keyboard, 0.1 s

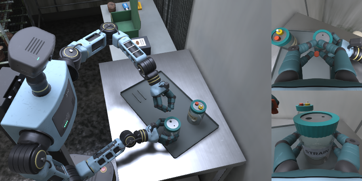R 160 1054 599, 94 18 30, 30 0 -95, 71, tips 19 -44 131, 19 43 131, -19 44 131, -19 -43 131. L 142 954 659, 46 66 -59, -79 -1 -62, 0, tips 19 10 129, 19 -6 128, -19 -14 130, -19 14 131. Base. Camera 1118, -1 78 63, 100 1 0

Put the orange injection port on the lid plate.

R> x15 L> d1 f2 s6 x1
